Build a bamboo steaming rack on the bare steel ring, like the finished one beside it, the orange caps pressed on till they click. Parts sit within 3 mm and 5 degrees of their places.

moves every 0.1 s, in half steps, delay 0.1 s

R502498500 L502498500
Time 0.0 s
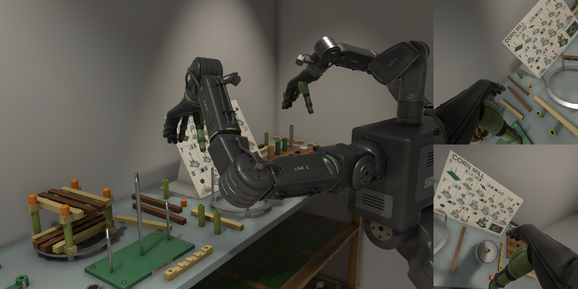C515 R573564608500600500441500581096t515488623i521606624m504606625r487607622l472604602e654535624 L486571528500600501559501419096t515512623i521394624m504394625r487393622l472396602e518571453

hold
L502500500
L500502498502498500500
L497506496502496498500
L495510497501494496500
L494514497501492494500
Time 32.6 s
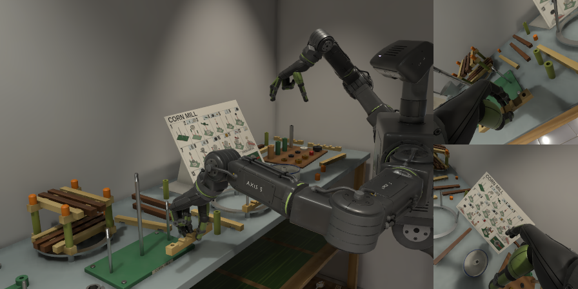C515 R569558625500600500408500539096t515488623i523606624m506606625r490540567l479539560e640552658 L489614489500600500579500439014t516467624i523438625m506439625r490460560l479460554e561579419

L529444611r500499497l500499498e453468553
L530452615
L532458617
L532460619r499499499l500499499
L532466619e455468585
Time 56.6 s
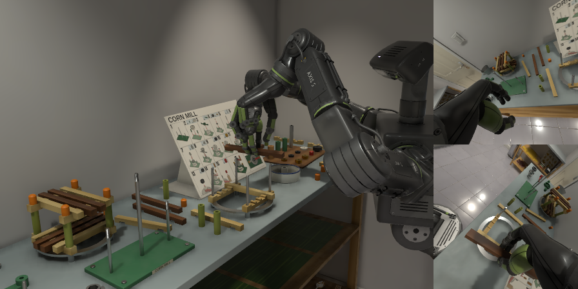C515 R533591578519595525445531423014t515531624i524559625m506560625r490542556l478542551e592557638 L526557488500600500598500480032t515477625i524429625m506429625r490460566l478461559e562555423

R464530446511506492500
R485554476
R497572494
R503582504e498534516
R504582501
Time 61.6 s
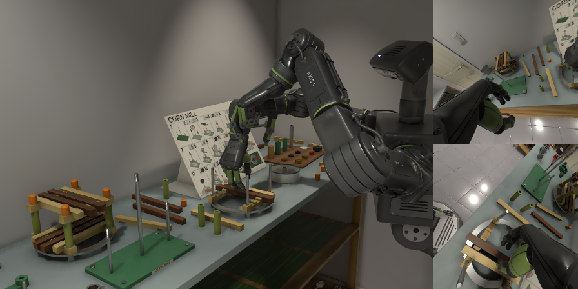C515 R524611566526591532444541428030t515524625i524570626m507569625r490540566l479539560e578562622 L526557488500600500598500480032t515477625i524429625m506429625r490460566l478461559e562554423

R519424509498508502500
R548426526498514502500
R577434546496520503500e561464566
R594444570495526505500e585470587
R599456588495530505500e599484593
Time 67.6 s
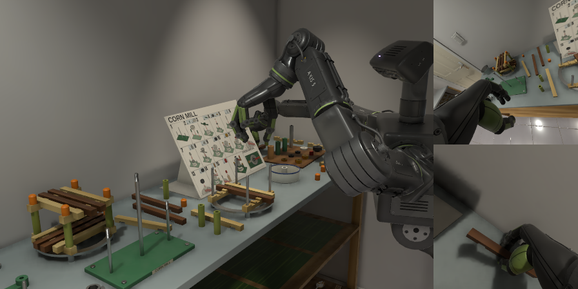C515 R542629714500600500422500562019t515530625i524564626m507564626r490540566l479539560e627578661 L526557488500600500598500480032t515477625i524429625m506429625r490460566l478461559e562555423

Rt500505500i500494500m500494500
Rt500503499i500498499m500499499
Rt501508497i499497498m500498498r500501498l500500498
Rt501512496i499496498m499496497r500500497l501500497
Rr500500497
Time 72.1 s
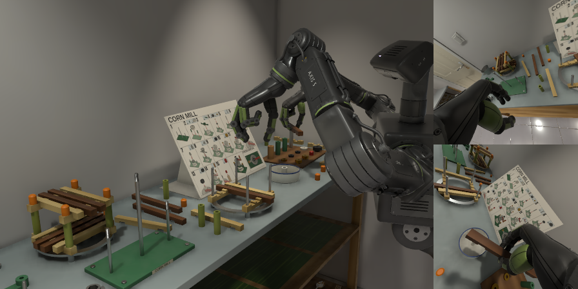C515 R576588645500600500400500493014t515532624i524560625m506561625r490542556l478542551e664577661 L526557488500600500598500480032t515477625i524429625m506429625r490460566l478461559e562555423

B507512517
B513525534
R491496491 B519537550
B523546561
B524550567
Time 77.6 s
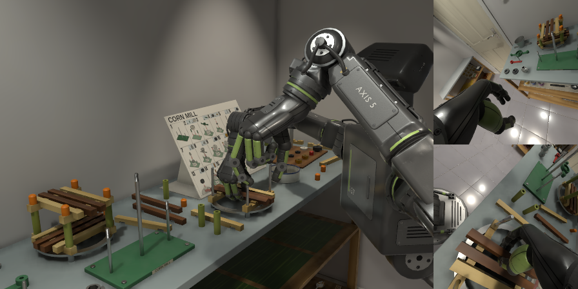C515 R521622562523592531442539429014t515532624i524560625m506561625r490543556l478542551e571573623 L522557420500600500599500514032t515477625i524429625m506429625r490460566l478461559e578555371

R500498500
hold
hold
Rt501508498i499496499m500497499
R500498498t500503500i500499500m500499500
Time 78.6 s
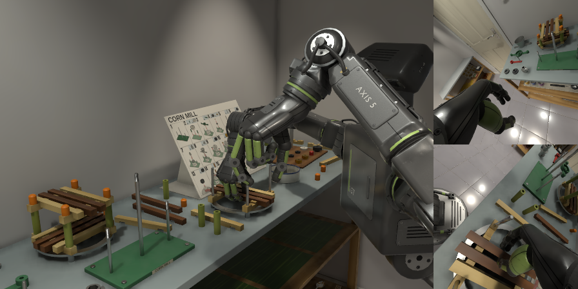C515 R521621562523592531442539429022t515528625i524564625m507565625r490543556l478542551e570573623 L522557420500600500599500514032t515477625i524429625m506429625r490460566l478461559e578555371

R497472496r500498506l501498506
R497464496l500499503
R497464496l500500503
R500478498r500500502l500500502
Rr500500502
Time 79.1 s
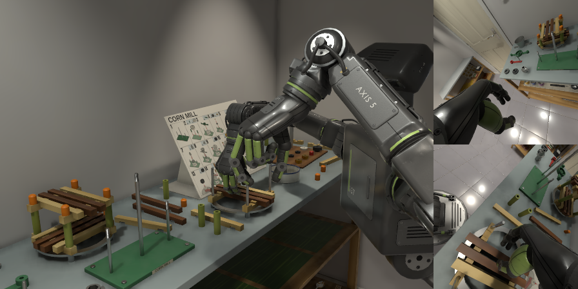C515 R520614561523592531442539428028t515525625i524568625m507568625r490540563l478540557e569571622 L522557420500600500599500514032t515477625i524429625m506429625r490460566l478461559e578555371

R500498500r500500502
Rr500500502l501500501
hold
hold
R495484497t500498500i500502500m500502500
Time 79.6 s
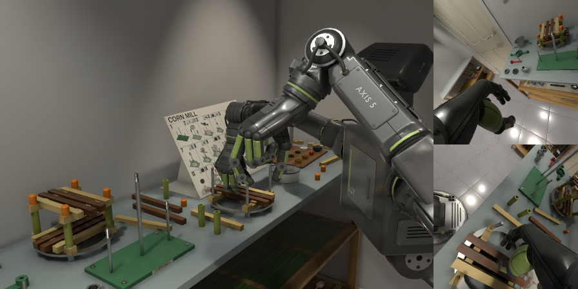C515 R520614561523592531442539429028t515525625i524568625m507568625r490540566l479540559e569570622 L522557420500600500599500514032t515477625i524429625m506429625r490460566l478461559e578555371

R485468494498498502500l500499501e491482493
R461458483495494505500
R438458474491492507500
R414466463487490508500
R400474459485490510500
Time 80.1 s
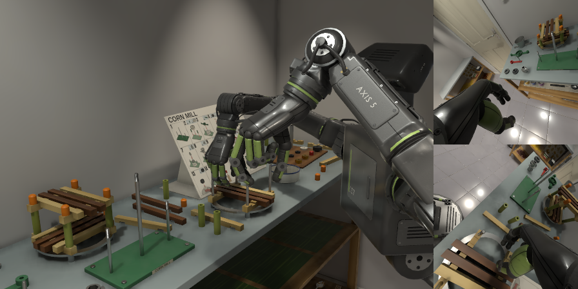C515 R510605556518594528444533424032t515523625i524570625m507570625r490540566l479539560e563567618 L522557420500600500599500514032t515477625i524429625m506429625r490460566l478461559e578555371

R391484454483488510500
R391492454484486512500e438496448
R391502454482486513500e440504446
R391508456481488511500e439514440
R393518456481488511500e439522434
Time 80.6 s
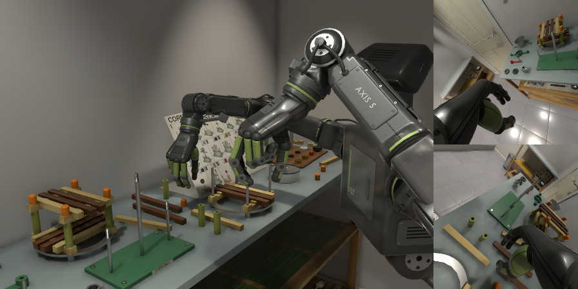C515 R480603543508599514451516414032t515523625i524570625m507570625r490540566l479539560e546566605 L522557420500600500599500514032t515477625i524429625m506429625r490460566l478461559e578555372

R395526458483488510500e439528425
R410534464485490508500e452530430
R429540471489492508500
R455540484
R475536491496498503500
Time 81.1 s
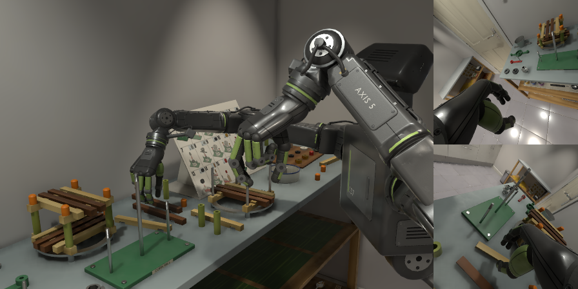C515 R456612533501600501459501409032t515523625i524570625m507570625r490540566l479539560e532572586 L522558420500600500599500514032t515477625i524429625m506429625r490460566l478461559e578555371

R490534497
R498530500
R502518502500500502500
hold
hold
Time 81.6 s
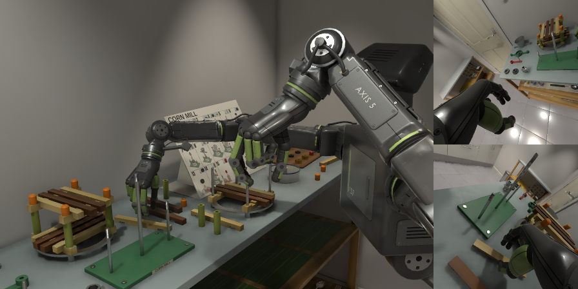C515 R454619532500600500459500409032t515523625i524570625m507570625r490540566l479539560e530577583 L522557420500600500599500514032t515477625i524429625m506429625r490460566l478461559e578555371

R502498502
hold
hold
hold
hold
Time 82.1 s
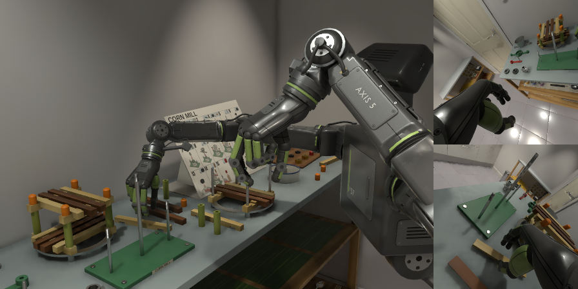C515 R454619532500600500459500409032t515523625i524570625m507570625r490540566l479539560e530577583 L522557420500600500599500514032t515477625i524429625m506429625r490460566l478461559e578555371

R504498501
R505498503
hold
hold
hold
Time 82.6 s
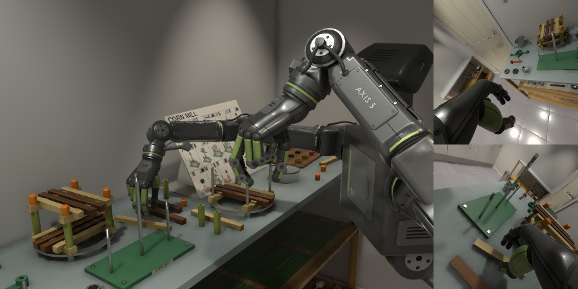C515 R454619532500600500459500409032t515523625i524570625m507570625r490540566l479539560e530577584 L522557420500600500599500514032t515477625i524429625m506429625r490460566l478461559e578555371

R503516495t500507500i500495500m500495500
R503534494
R503546495t500506500i500495500m500495500
R502542498t500505500i500495500m500495500
R502526502500498500500t500505500i500495500m500495500
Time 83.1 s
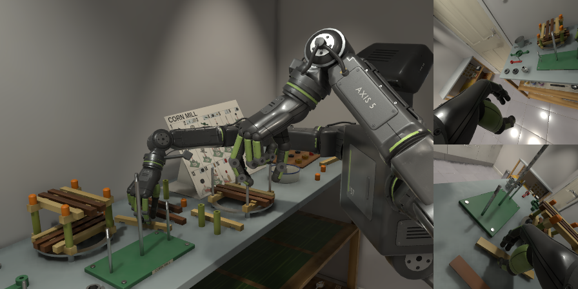C515 R454627531500600500459500409020t515530625i524565625m507565625r490540566l479539560e530581584 L522557420500600500599500514032t515477625i524429625m506429625r490460566l478461559e578555371

R500510502t500505500i500494500m500495500
Rt500501500i499498500m500499500
Rt501506498i499498499m500498499l500501499
Rt501511496i499497498m499496498r500500497l501500498
Rt501512496i499496498l501500497
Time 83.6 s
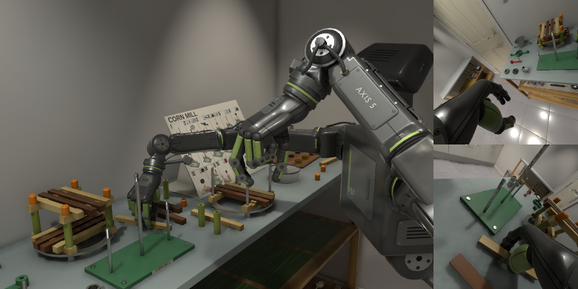C515 R454629531500600500460500408015t515532625i524562626m507562626r490540566l479539559e530583583 L522557420500600500599500514032t515477625i524429625m506429625r490460566l478461559e578555371

Ri499494499m500495498r500500497l501500497
Ri499494499r500500497
R502494500r500500497l501500497
R502480502r500500497
R504460501500502500500e500474502 Le498500500
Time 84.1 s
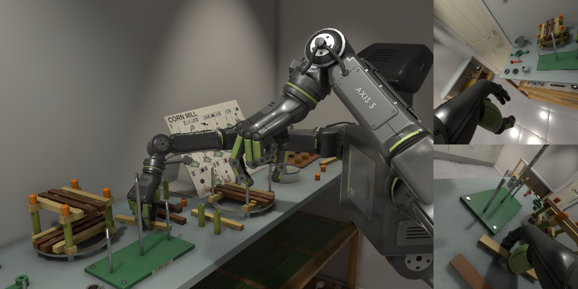C515 R454629531500600500460500408014t515533624i524562626m507562625r490540561l479539555e530583583 L522557420500600500599500514032t515477625i524429625m506429625r490460566l478461559e578555371

R510432503504504499500r500501497l500500498
R521410505508506497500
R540398513511508494500
R562398522513508492500r499501498l500501499e527436535
R580410527515510492500
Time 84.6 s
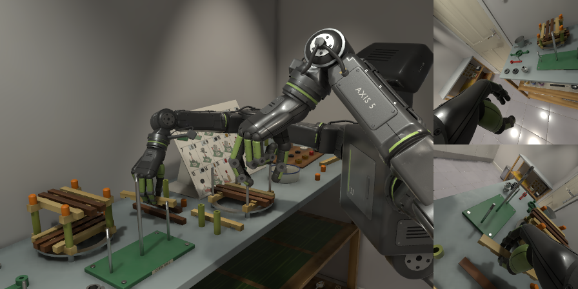C515 R460609533503600507456507411014t515533624i524562626m507562625r490541558l479539553e532572586 L522557420500600500599500514032t515477625i524429625m506429625r490460566l478461559e578555371

R595424533515512492500
R604440536517512490500t500510497r500502499l500501499
R610454538516512488500e552468554
R614468537516510488500e556474553
R616478539515510488500e558484553
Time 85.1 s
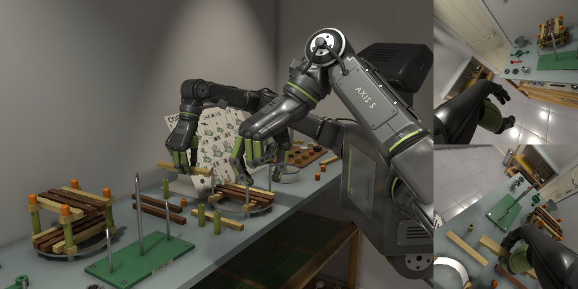C515 R487592543512597520448524418014t515533624i524561626m507562625r490543556l478541551e544560600 L522557420500600500599500514032t515477625i524429625m506429625r490460566l478461559e578555371

R617488541513510488500e557496551
R612496539513510490500e557502547
R595506532511506490500e550508540
R576514524507504493500
R551520515503504495500
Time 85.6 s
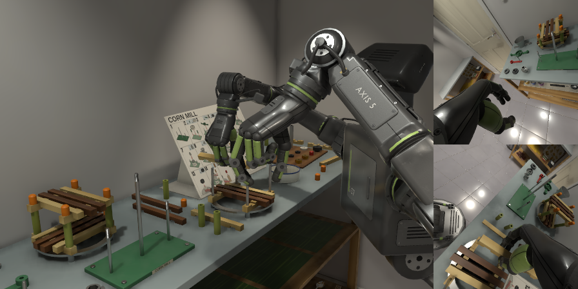C515 R515591553522593530444537426014t514533624i524561626m507562626r490543556l478541551e560558614 L522557420500600500599500514032t515477625i524429625m506429625r490460566l478461559e577555372

R530528510501502496500
R513548504
R504568501
R502578500
R502578500
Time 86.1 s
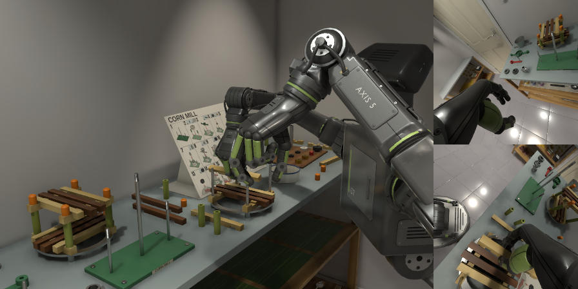C515 R521604555524592531444539427014t514533624i524561626m507562626r490543556l478541551e564564618 L522557420500600500599500514032t515477625i524429625m506429625r490460566l478461559e577555372

R502562500e505516505
R500542500
R500518500
Rt502510497m499494497l500501500
hold
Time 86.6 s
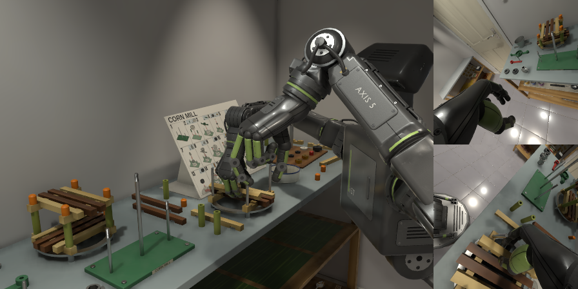C515 R521616555524592531444539427014t514533624i524561626m507562626r490543556l478541551e565568619 L522557420500600500599500514032t515477625i524429625m506429625r490460566l478461559e577555372

hold
hold
R500508498499502504500
R499518496497502506500
R500520498499502504500
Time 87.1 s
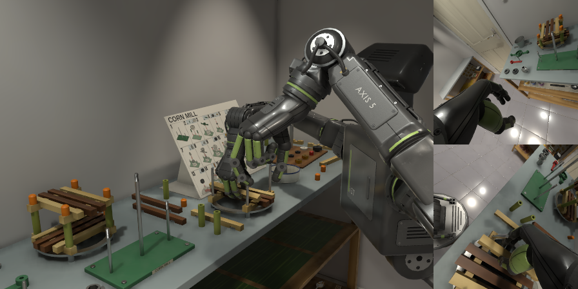C515 R520617554523593530443537427014t515533624i524561626m506561625r490543556l478542551e566569620 L522557420500600500599500514032t515477625i524429625m506429625r490460566l478461559e577555372

R498514500
R498510502
R498508502
R500504500
R504502497
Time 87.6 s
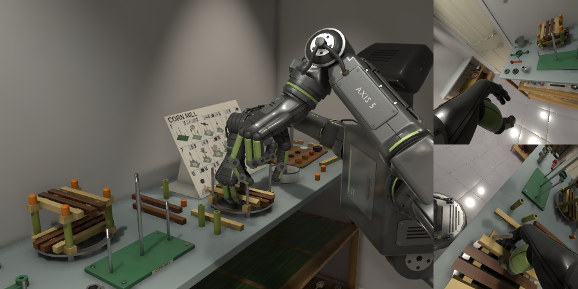C515 R520621554522593529442536427014t515533624i524561626m506561625r490543556l478542551e566570620 L522557420500600500599500514032t515477625i524429625m506429625r490460566l478461559e577555372

Rt500510497m500495498
R500500500
hold
hold
hold
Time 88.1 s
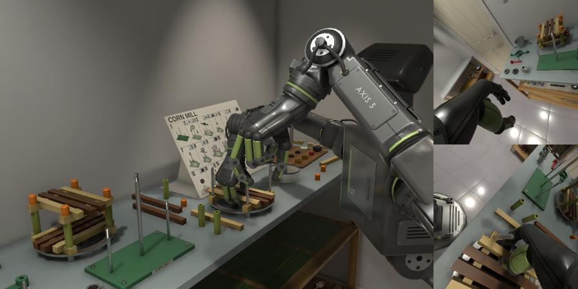C515 R520622554522593529442536427014t514532624i523561626m506561625r490543556l478542551e566571620 L522557420500600500599500514032t515477625i524429625m506429625r490460566l478461559e577555372

hold
hold
R500500500t500505499i500497499m500497499
R498502498500500498500t499500500i500499500m500499500
Rt500498500i500502500m500502500
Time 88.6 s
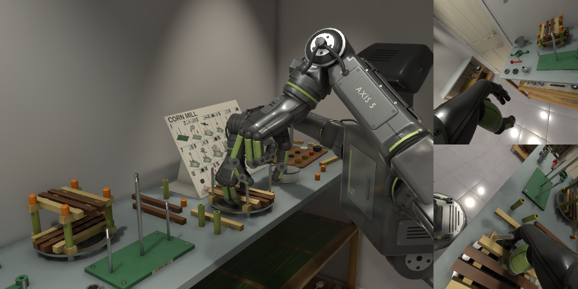C515 R520622554522593529442536427014t514532624i524561626m507561625r490543556l478542551e566571620 L522557420500600500599500514032t515477625i524429625m506429625r490460566l478461559e577555372

Rt500497500i500505500m500505500
Rt501495500i500508500m500507500r500499502l500499501
R500496500t501494500i500506500r500497504l501497503
R500484498t501494500i500503500r500499505l500499504
R499472496r500499503l501499503
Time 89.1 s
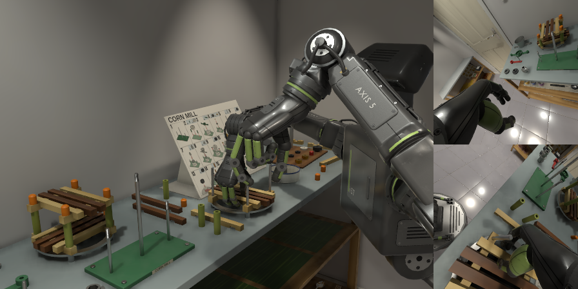C515 R519622554523593529442537427027t515526624i524568626m507568625r490541559l478540553e565571620 L522557420500600500599500514032t515477625i524429625m506429625r490460566l478461559e577555372

R497466496t500499500r500501504l500501504
R497466496t500501500l501499504
R500476498t500502500r500501503l501499504
Rr500500502
hold
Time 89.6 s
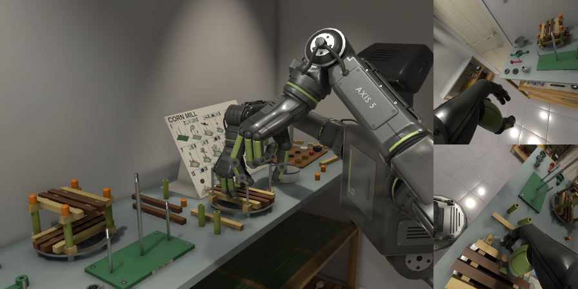C515 R519615553522593529442537427029t515525624i524569626m507568625r490542564l479539559e564568619 L522557420500600500599500514032t515477625i524429625m506429625r490460566l478461559e577555372

Rr500499501
hold
Rr500499501
hold
hold
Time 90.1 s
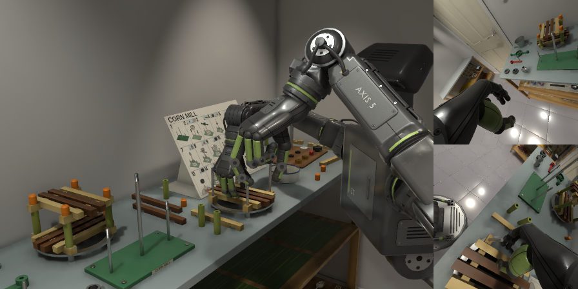C515 R519615553523593529442537427028t515525624i524569626m507568625r490541565l479539559e564568619 L522557420500600500599500514032t515477625i524429625m506429625r490460566l478461559e577555372

R500498500
R500500500
hold
hold
R500498500
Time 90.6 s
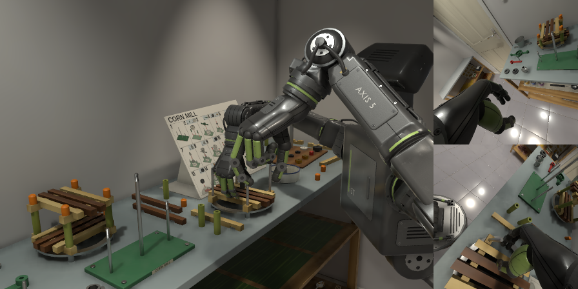C515 R519615553523593529442537427028t515525624i524569626m507568625r490541566l479539560e564568619 L522557420500600500599500514032t515477625i524429625m506429625r490460566l478461559e577555372

hold
R497490496498500502500t500493500i500507500m500507500
R491476491495502505500
R473466479491506507500
R453462464484510512500e480484485
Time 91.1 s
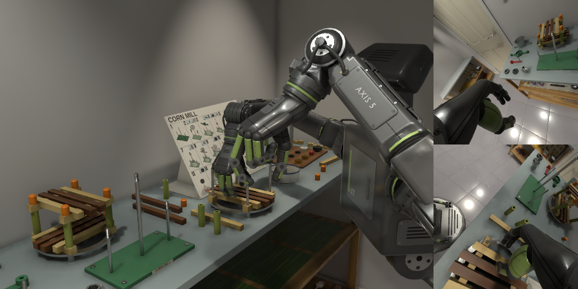C515 R517612552521594526440534427040t515519625i524575626m507574625r490541566l479539560e564568619 L522557420500600500599500514032t515477625i524429625m506429625r490460566l478461559e577555372

R435466450478512519500e475484481
R421474442475514524500
R424488444477514523500
R435502450480512519500
R452512462486508514500
